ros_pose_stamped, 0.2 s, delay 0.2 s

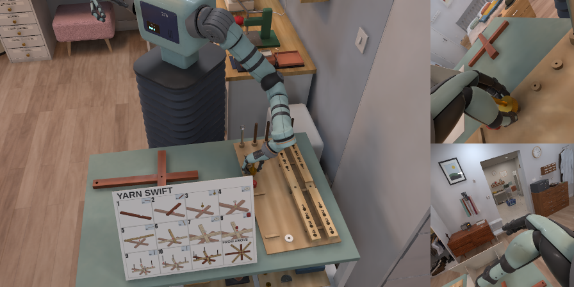R 342 72 595, -2 91 -42, 100 4 4, 81, tips 13 -10 103, 18 89 104, 3 90 105. L 222 550 39, -1 0 -100, -69 72 0, 26, tips 13 -19 105, 20 -57 105, 5 -57 105. Base. Camera 1091 1012 1185, -56 -41 -72, -59 81 -1
right_pose: {position: {x: 0.3420, y: 0.0721, z: 0.5955}, orientation: {x: -0.575, y: -0.614, z: -0.388, w: 0.377}}
right_gripper: {position: 0.0806}
right_thumb: {thumb_x: 0.0126, thumb_y: -0.0103, thumb_z: 0.1033}
right_index: {index_x: 0.0178, index_y: 0.0890, index_z: 0.1043}
right_middle: {middle_x: 0.0034, middle_y: 0.0896, middle_z: 0.1053}
left_pose: {position: {x: 0.2217, y: 0.5500, z: 0.0389}, orientation: {x: 0.374, y: -0.927, z: -0.002, w: 0.002}}
left_gripper: {position: 0.0256}
left_thumb: {thumb_x: 0.0125, thumb_y: -0.0186, thumb_z: 0.1046}
left_index: {index_x: 0.0205, index_y: -0.0570, index_z: 0.1053}
left_middle: {middle_x: 0.0052, middle_y: -0.0566, middle_z: 0.1054}
base: {forward: 0.0000, left: 0.0000, turn_left: 0.000}

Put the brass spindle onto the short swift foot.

right_pose: {position: {x: 0.3418, y: 0.0722, z: 0.5956}, orientation: {x: -0.575, y: -0.614, z: -0.388, w: 0.377}}
left_pose: {position: {x: 0.2211, y: 0.5501, z: 0.0429}, orientation: {x: 0.374, y: -0.927, z: -0.002, w: 0.002}}
left_gripper: {position: 0.0084}
left_thumb: {thumb_x: 0.0145, thumb_y: -0.0356, thumb_z: 0.1006}
left_index: {index_x: 0.0193, index_y: -0.0485, index_z: 0.1032}
left_middle: {middle_x: 0.0052, middle_y: -0.0476, middle_z: 0.1024}
